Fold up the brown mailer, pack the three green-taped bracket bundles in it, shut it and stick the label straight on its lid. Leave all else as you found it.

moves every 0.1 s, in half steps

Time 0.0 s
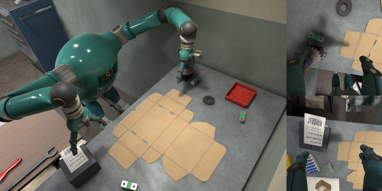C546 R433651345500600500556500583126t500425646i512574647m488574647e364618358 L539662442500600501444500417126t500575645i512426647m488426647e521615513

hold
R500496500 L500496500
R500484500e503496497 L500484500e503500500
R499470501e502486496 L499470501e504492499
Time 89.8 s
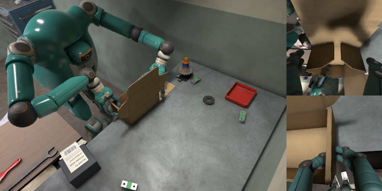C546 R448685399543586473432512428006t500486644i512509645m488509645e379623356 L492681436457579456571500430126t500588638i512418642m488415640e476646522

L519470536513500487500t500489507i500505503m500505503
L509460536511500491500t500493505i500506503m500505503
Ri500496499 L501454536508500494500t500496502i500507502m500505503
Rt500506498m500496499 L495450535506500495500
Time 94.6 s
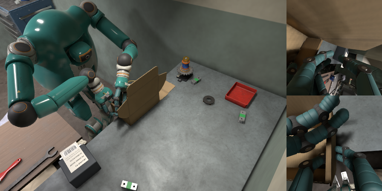C546 R448685399543586473432512428007t500485645i512509646m488510646e379624356 L455663387484553417490415448012t500518646i512492647m488486647e463658506

Lt500495500i500505500m500506500
Lt500495500m500506500
L498502501t500495500m500506500
L497502503t500495500m500506500
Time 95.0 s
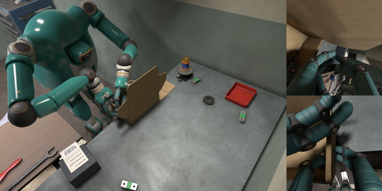C546 R448685399543586473432512428007t500485645i512509646m488510646e379624356 L455663388484553417490415448001t500512646i512496647m488493647e463658506

Lt500495500
Lt500495500
Lt500497499i500503499m500503499
Lt500489495i500509496m500509496
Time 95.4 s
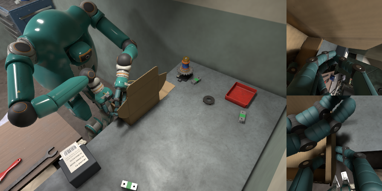C546 R448685399543586473432512428007t500485645i512509646m488510646e379624356 L455663388484553417490415448000t500507646i512496647m488496647e463658506

L500504500t500482489i500515492m500515492
L498512501t500479488i500516491m500517491
Rt500507497i500495498m500495498 L498520501t500486492i500511494m500511494
Rt500514494i500490495m500490496 L498524504498502501500t500493496i500506497m500506497
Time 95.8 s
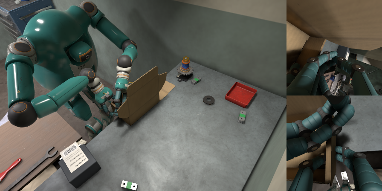C546 R448685399543586473432512428006t500486645i512509646m488509645e379624356 L455666388484553417490415448000t500503643i512499645m488499645e462659507

Rt500519491i500485493m500486494 L498526504497502500500t500500499i500501500m500500499
L501526504496502501500t500502501i500498501m500498501
L501522504496500501500t500501500m500499500
Rt500520490i500484493m500485493 L502530506496500501500
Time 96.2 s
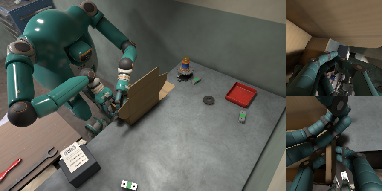C546 R448685399543586473432512428004t500487645i512508645m488509645e379624356 L454669389483550415490413452000t500508645i512501645m488501645e461662509

Rt500523488i500482492m500483492 L502538506496500501500
Rt500525486i500481490m500481491 L504546507497500503500t500498499
Rt500513494i500490496m500490496 L502548506497500503500m500493502
Rt500499500i500501500m500501500 L502552506498498501500t500497499i500493502
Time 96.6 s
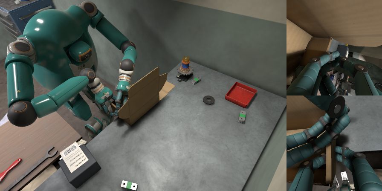C546 R448685399543586473432512428004t500487645i512507645m488508645e379624356 L455670390482546413490411455000t500511645i512505644m488507643e460664511

Rt500499500i500502500m500502500
Rt500499500i500502500m500502500 L501548504m500488504
Lt500496498
hold
L501546502i500489504m500486504
hold
Rt500504500i500497501m500497501 Lt500496499
Lm500485505
Rt500501500i500501500m500501500 Lm500484505
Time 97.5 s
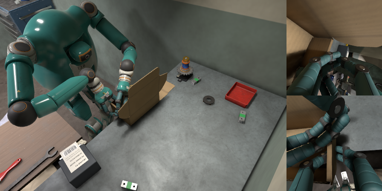C546 R448685400543586473432512428008t500486646i512510647m488511646e379624356 L455671390482545413490411456000t500513645i512507642m488510641e460665512

Rt500510495i500493496m500493496
Rt500520489i500485492m500485492 Lt500496499
Rt500526485i500480489m500480490 Lt500497499i500488504m500483505
hold
hold
Ri500481491
hold
Lt500498499m500482505
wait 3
Lt500498500
Li500488505
hold
R503496495
hold
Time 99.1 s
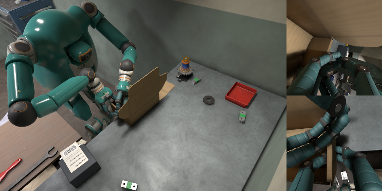C546 R448685399543586473432512428004t500488644i512508645m488509645e379624356 L455671390482545413490411456000t500514645i512507641m488510639e460665512

hold
L501530502503500500500e488514502
Rt500519490i500485493m500486493 L500514500507500499500
Rt500507497i500495498m500495498 L499490496510500500500
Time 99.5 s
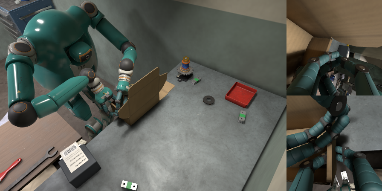C546 R448685399543586473432512428004t500488644i512508645m488509645e379624355 L455670389483549415490413452000t500512644i512503643m488505641e460664510

R505496496t500499500i500501500m500501500 L500468497508498501500t500501500i500490504m500485505
R504496499500500503500t500498500i500502500m500502500 L507454512508498504500t500510502i500484504m500480506
R500502503t500497500i500503500m500503500 L518458532509500508500t500524502i500472503m500470504
R500504503501502504500t500497500i500504500m500504500 L534476557511500514500t500532501i500465501m500470502
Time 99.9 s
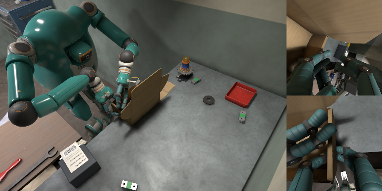C546 R449684399542586473431511428010t500484645i512511646m488512645e380623356 L457662394481555418494416446033t500528647i512479648m488477648e464658509

R501504502501502504500t500488500i500514500m500513500 L545490577511498520500m500472499
R504502502499502506500t500480501i500522501m500521501 L551496587513498523500t500513499i500483498m500484498
R503502503t500475501i500527501m500526501 L551498590515500524500t500504499
R501500502501500504500t500477500i500525500m500525500 L552498592513500523500t500500499i500497499m500498499
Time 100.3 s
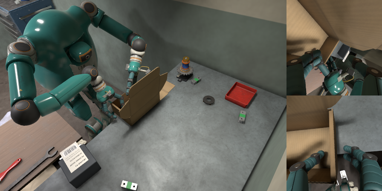C546 R449684399539588472430509429057t500462646i512536647m488535647e382623356 L468660413473559424508422438072t500546646i512457647m488456646e470656522

R501502502502500506500m500517500 L551500590513498523500e511498558
R503502500499502506500m500509500 L547502591513496525500t500499500m500501500
R503502500499502506500 L538506593514492530500
R503500503 L523512597515480534500t500499500
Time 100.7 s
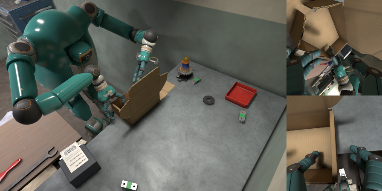C546 R450683399536589472429507430079t500451645i512547646m488548647e383622357 L477660431466560428523431432071t500545645i512457646m488457646e472656536

R504500502501500504500 L507518600519470539500
R506500501498502507500 L497524601520464543500t500499500i500501500m500501500
R508500501498502510500 L495524600518462544500t500499500
R510504502499500511500 L495528598518462544500e454520592
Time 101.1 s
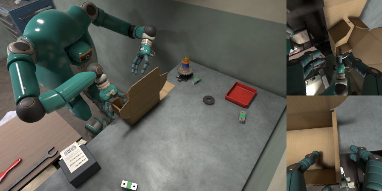C546 R451683399530591471428502430079t500451645i512547646m488548647e387622358 L477665456467559427563456436069t500544645i512458646m488457646e467660557

R511504501499500511500 L495532592517462546500
R511502501498500510500 L499546574511464548500
R511502501498500510500 L503558554507468549500
R511502501499500511500 L508558538504474543500
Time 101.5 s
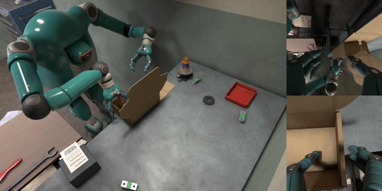C546 R454683400523592470429495430079t500451645i512547646m488548647e391621361 L477674471466553422588488454069t500544645i512458646m488457646e455664572

R513502500499500511500 L506550526502480534500
R511506501498500510500 L503532513501488520500
R510510502498500507500 L501516504499496508500
R508514501
